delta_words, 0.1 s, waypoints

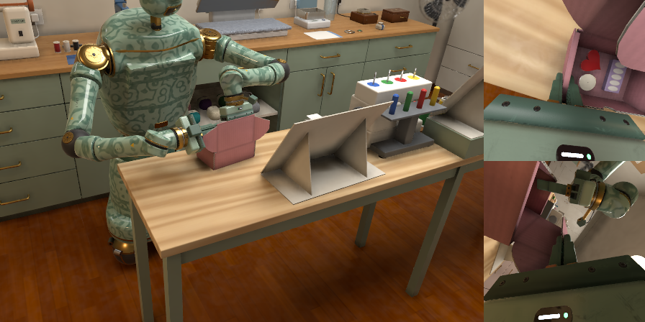R -49 617 1210, 82 0 58, -41 -70 58, 2. L 33 715 1328, 21 93 -30, -81 0 -59, 9. Base. Camera 1515, 3 52 85, 100 -5 0

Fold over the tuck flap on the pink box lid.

R left 10 up 10 tipaway 14 cw 1 tipleft 11 close 2 L near 1 tipaway 0 close 9 B500501499
